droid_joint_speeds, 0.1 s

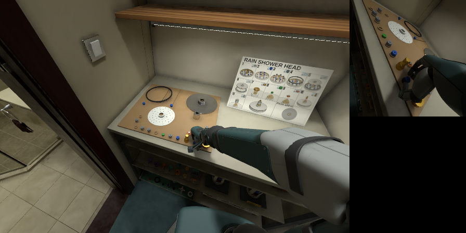R joints -26 -5 142 5 0, 405 187 12, 1 1 -100, 90 44 2, 14, tips 17 27 106, 17 67 108, 6 44 74. Torso joints 478. Base. Camera 19 193 581, 68 17 -72, 24 -97 0

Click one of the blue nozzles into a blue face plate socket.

[0.00, 0.00, 0.00, 0.00, 0.00, 0.85, 0.000, 0.000, 0.000, 0.000, 0.000, 0.000, 0.000, 0.000, 0.000, 0.000, 0.000, 0.000, 0.00]
